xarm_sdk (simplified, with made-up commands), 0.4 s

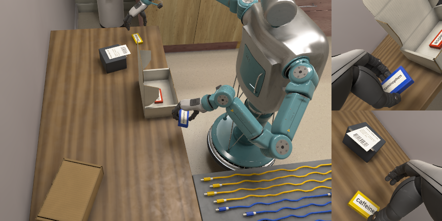R 595 -500 883, 0 1 -100, 100 9 0, 82, tips 15 -2 124, 21 95 125, 4 95 125. L 575 178 912, 16 -7 -99, -90 40 -17, 37, tips 16 -19 124, 21 -71 125, 5 -71 126. Base. Camera 948 870 1940, -24 -57 -79, -95 32 6
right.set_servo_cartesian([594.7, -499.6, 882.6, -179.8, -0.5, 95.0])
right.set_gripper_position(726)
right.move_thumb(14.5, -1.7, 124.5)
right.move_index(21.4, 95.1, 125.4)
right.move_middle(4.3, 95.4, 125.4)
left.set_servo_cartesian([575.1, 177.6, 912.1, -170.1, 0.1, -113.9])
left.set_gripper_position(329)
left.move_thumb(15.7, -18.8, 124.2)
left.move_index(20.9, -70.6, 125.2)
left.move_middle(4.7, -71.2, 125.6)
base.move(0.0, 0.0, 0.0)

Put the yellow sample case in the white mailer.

right.set_servo_cartesian([595.0, -500.7, 879.7, -179.9, 0.1, 95.0])
right.set_gripper_position(701)
right.move_thumb(15.5, 0.3, 124.5)
right.move_index(21.4, 92.1, 125.4)
right.move_middle(4.3, 92.4, 125.4)
left.set_servo_cartesian([574.8, 178.0, 912.4, -170.1, 0.1, -113.9])
left.set_gripper_position(197)
left.move_thumb(16.3, -30.8, 122.1)
left.move_index(21.2, -63.2, 124.0)
left.move_middle(4.9, -67.3, 124.6)
